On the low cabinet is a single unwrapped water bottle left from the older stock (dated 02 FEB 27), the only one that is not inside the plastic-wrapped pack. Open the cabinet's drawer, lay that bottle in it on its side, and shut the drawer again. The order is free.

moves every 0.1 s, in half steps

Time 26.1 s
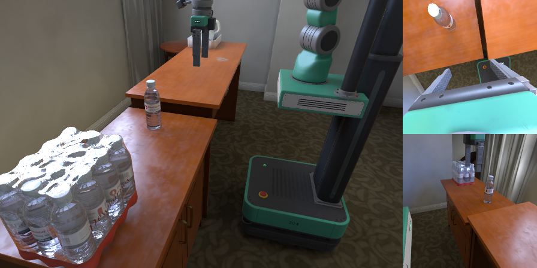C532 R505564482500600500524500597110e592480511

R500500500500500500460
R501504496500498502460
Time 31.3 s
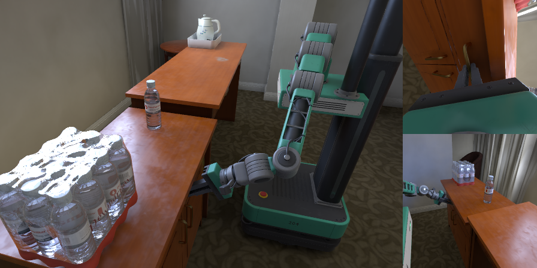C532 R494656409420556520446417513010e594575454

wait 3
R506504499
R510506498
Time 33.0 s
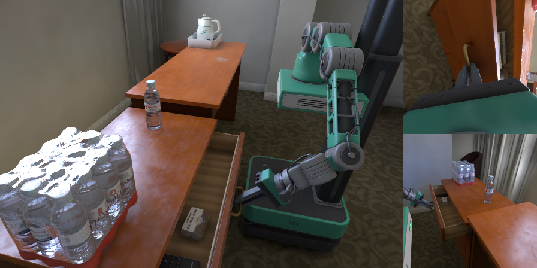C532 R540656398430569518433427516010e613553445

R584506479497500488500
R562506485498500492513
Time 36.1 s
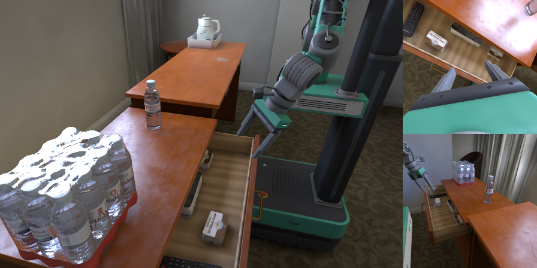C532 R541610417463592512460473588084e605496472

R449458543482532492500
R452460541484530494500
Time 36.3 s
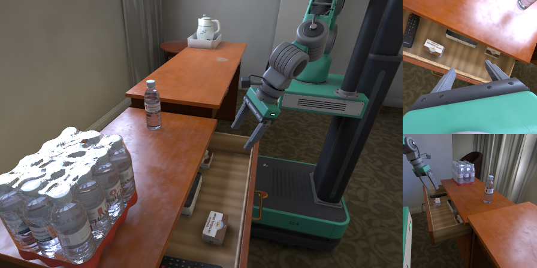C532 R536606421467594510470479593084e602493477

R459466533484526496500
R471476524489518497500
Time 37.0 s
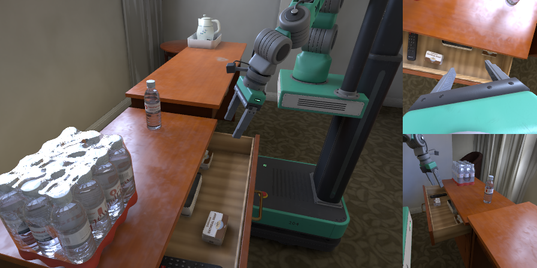C532 R530601426470595507481486597084e600490483

R494502508499500504500
R483502516498500509500
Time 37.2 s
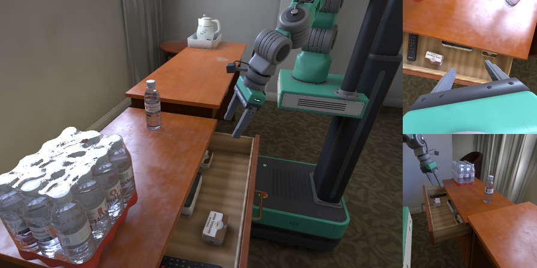C532 R530601427468595507481486597084e600490483

R465504535496500516500
R448508550494500524500
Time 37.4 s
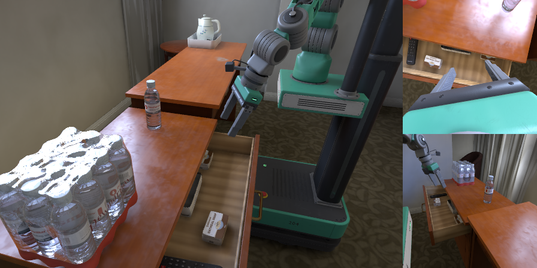C532 R526602430463593505482487597084e600489485

R432508566489502531500
R424508574488502536500
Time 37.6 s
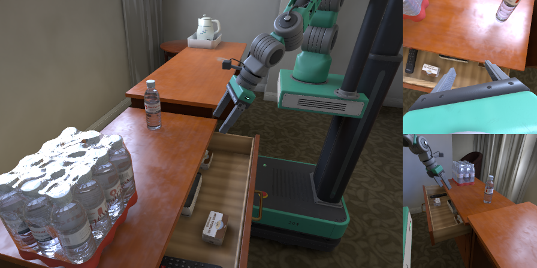C532 R519603437453588502484489598084e600488488

R421508579489500538500
R421510579489500540500
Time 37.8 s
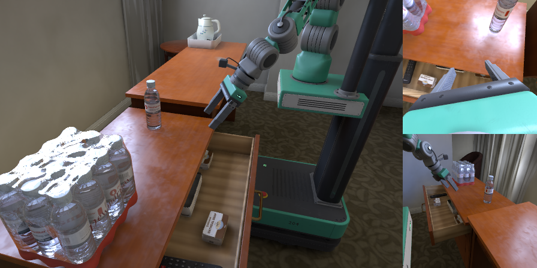C532 R511604445442582499485490598084e600487491

R420508577489500540500
R421508579489502538500
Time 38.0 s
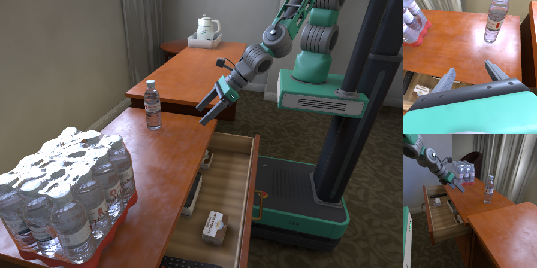C532 R503605453432573496486492599084e599488493

R421506579489500538500
R423506579489500540500
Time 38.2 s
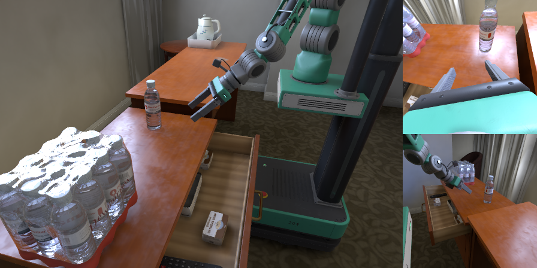C532 R495605461423564494487495599084e596489495

R423508581489500540500
R425506578489502538500
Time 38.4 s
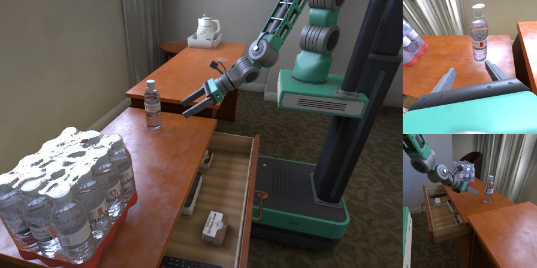C532 R487606468416553492488497599084e592493496

R429504573490502535500
R441504562491500531500
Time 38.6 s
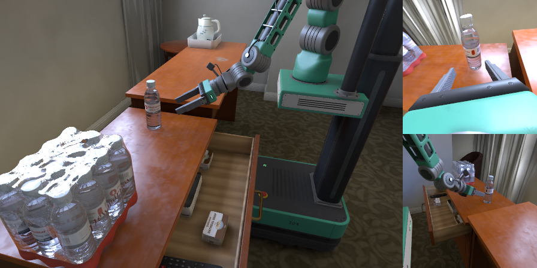C532 R481606475410543491489499599084e586497497

R458504545494500524500
R473502531496500516500
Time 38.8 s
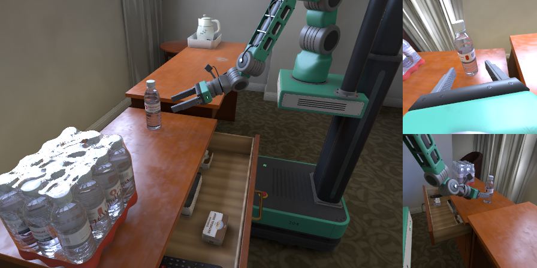C532 R477607480407536490489500599084e582501498

hold
R495498505
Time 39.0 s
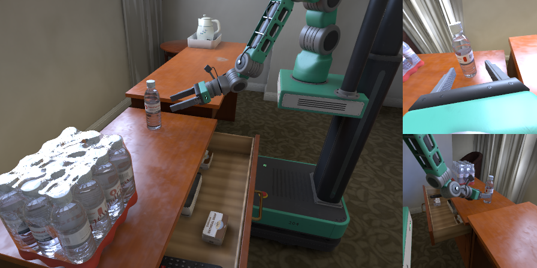C532 R476607481407535490489500599084e580502499

hold
hold
R493504498
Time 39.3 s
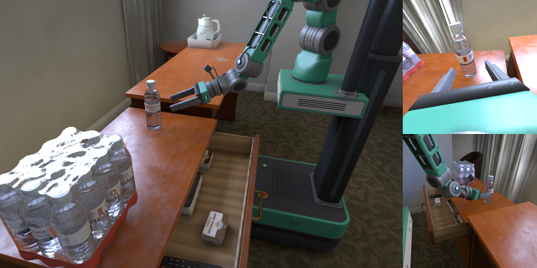C532 R476607481407534490489500599084e580502499

R484506496
R469512491
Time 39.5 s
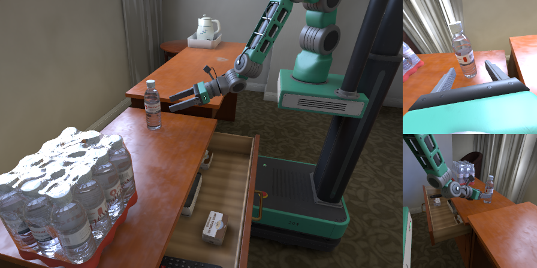C532 R475607480407535490489500599084e579503499

R456516488
R445524485
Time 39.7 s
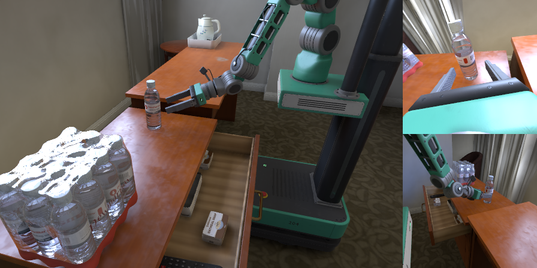C532 R470609479407534490489500599084e577506498

R440524482
R443522485
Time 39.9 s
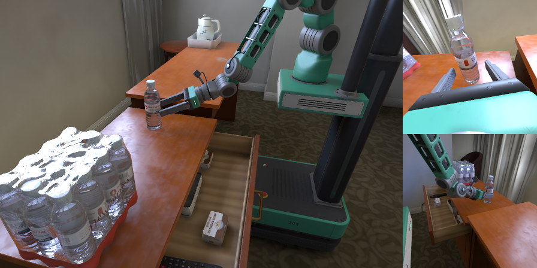C532 R464611478407534490489500599084e573509497

R450520488500500500496
R459514492
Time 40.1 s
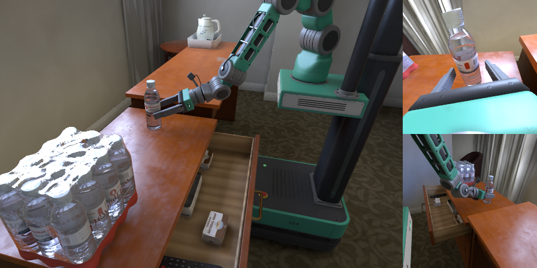C532 R459614476407534490489500599084e570513497

R468510496
R479506499
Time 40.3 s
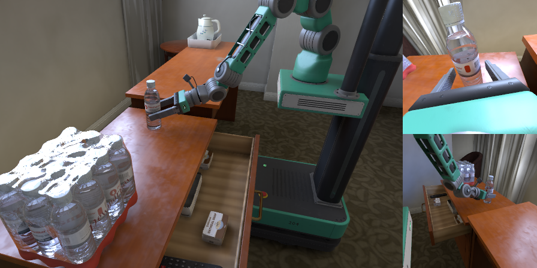C532 R455615476407534490489500599082e569515497

R487504499
R496502499500500500496
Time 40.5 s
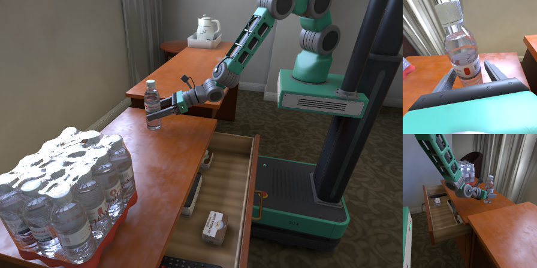C532 R454615476407534490489500599080e568516497

hold
R502500500500500500496
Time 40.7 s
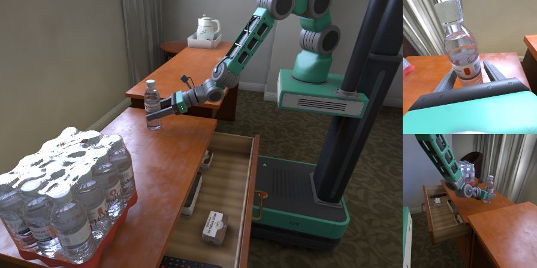C532 R454615476407534490489500599076e568516497

hold
R500500500500500500496
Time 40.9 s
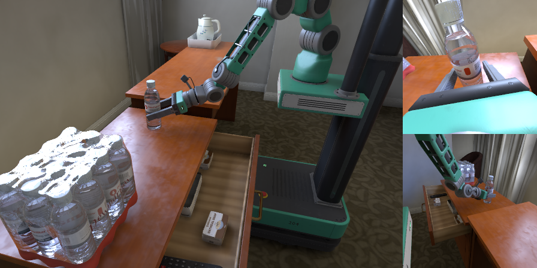C532 R454615475407534490489500599072e568516497

hold
R500500500500500500496
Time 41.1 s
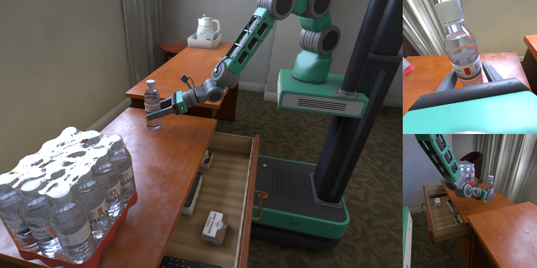C532 R454615476407534490489500599068e568516497

R500500500
R500500500500500500496
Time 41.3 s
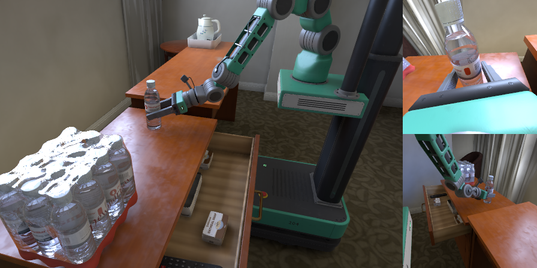C532 R454615475407534490489500599064e568516497

hold
R500500500500500500496
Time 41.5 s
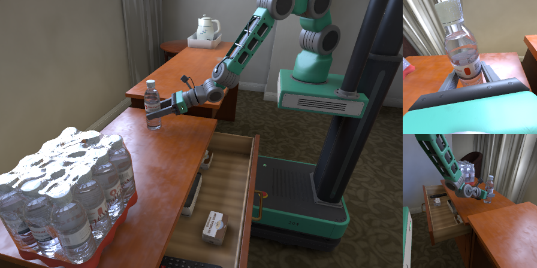C532 R454615475407534490489500599060e568516497

hold
R500500502500500500496
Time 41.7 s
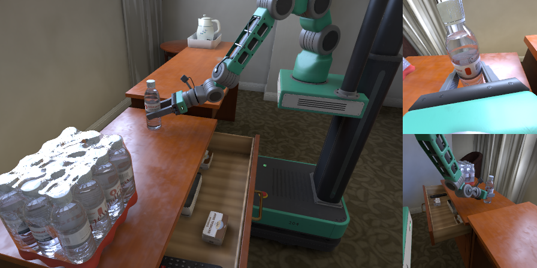C532 R454615475407534490489500599056e568516497

hold
hold
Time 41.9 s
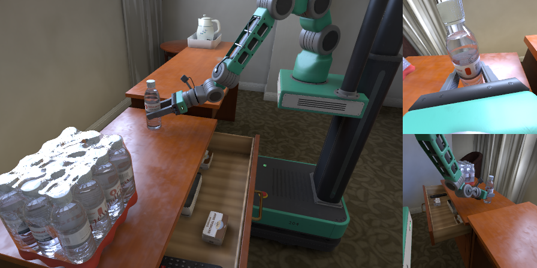C532 R454615475407534490489500599055e568516497

R502494501500500500496
R504486501501498498500
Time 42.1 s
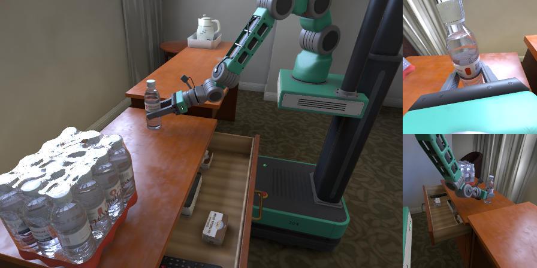C532 R454615476407534490489500599054e568516497

R515468501505496495496
R525448500508492492500
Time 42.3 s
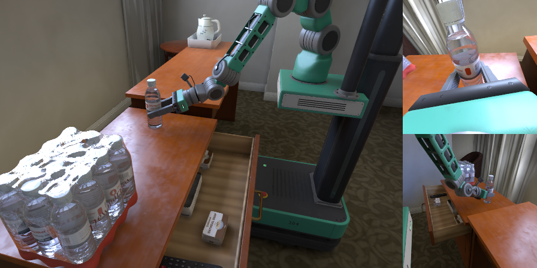C532 R455613476407536489488499599053e569513498

R538440503512490489500
R542442504513488486500
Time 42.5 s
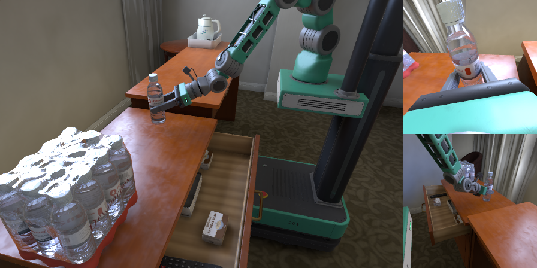C532 R459608476409540488485495599053e573506500

R536456504509490487506
R523470501506494492500
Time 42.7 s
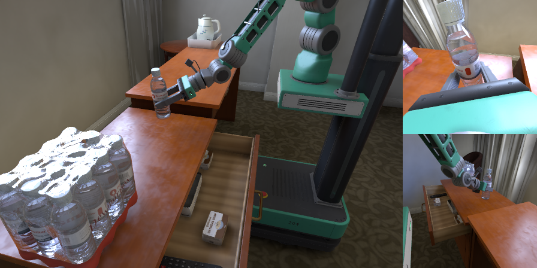C532 R463603476412545486481492598052e578499503

R510484500
R504492499501498498500
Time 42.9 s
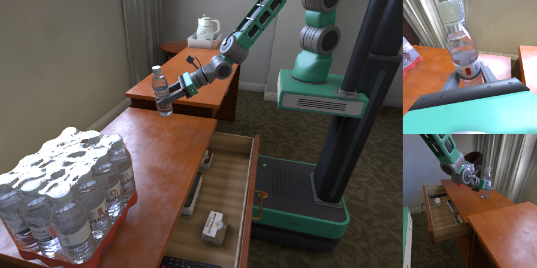C532 R464602476413547486480491597052e579498504

hold
R500498500500500500500
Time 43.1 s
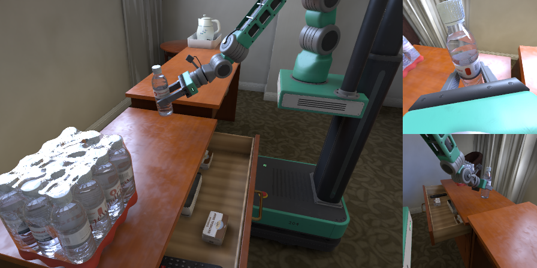C532 R464601476413547485479491597052e579497504

hold
hold
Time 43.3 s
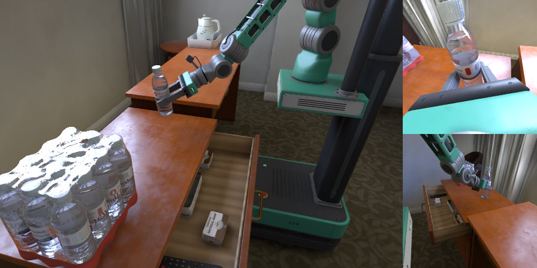C532 R464601476413547486479491597052e579497504

hold
R507498496501498498500
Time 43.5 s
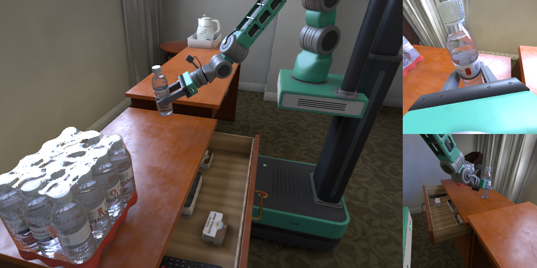C532 R464601476413547486479491597052e579497504

R515500492505496495500
R531504482510492489500
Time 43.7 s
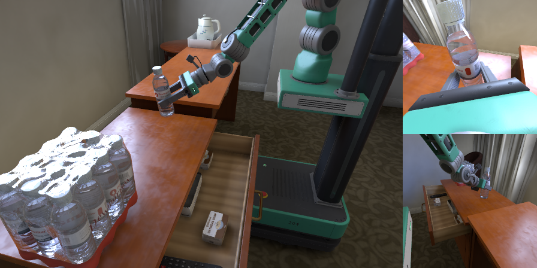C532 R466602475414550485477490597052e580497504

R545508474515488484500
R558510467519482479500
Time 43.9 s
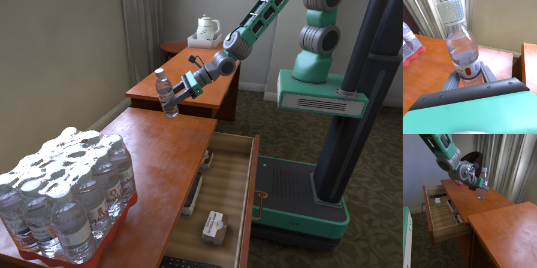C532 R471603472419556484472486595052e582495504

R563510464521480476500
R565512463522480474500
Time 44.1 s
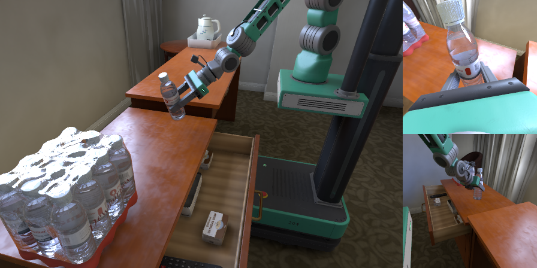C532 R477604469425564483464482591052e585492504

R569512462522480474500
R569510460522480474500
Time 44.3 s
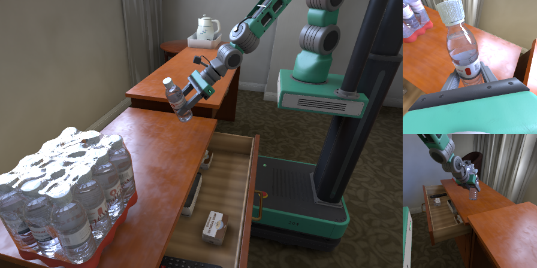C532 R484606465432571484456478587052e588490503

R571512462522480474500
R569512462522480474500
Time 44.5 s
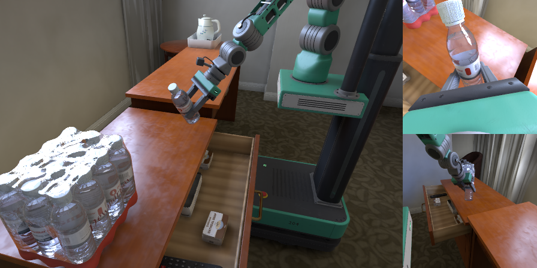C532 R491607461440578485448476582052e590488502

R569512464524480473500
R569510462524480473500
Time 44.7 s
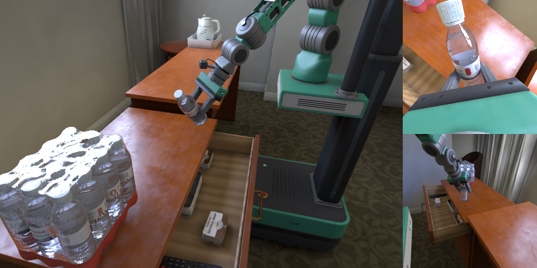C532 R498608457448585488440474576052e591487501

R569510462522480474500
R569512464522480474500
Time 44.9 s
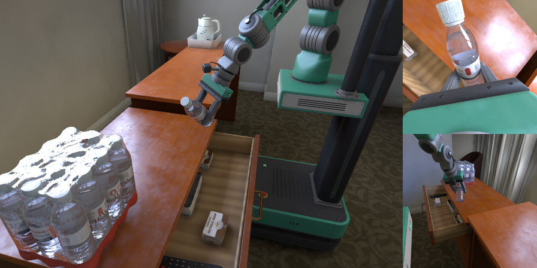C532 R505609454457590492433474570052e592487498

R570510466522480474500
R570512466522480474500
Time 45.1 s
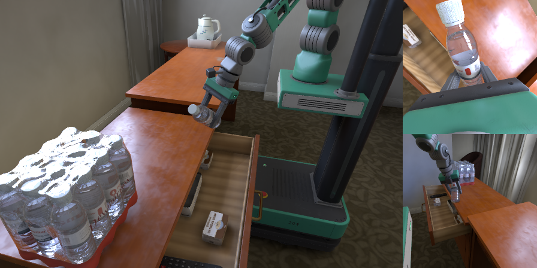C532 R512611450465594496426475563052e593487496

R568512467522480474500
R560522469524480473500
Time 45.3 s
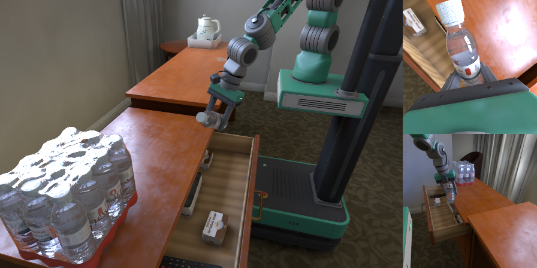C532 R518612447474597501420477555052e592488493

R551532471524480473500
R540548478522480472500
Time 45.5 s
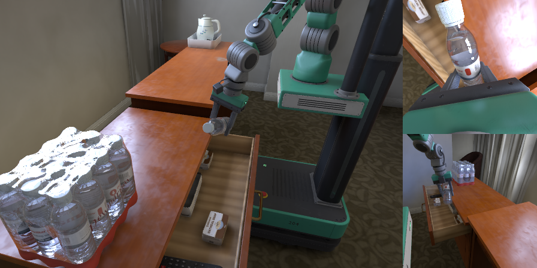C532 R523616444483598509414481548052e591491488

R530556480522482474500
R523564484522482474500
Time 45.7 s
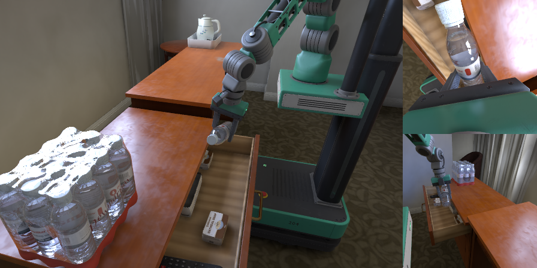C532 R526622442491598515410486541052e587497483

R521568485522480474500
R519568485521480476500
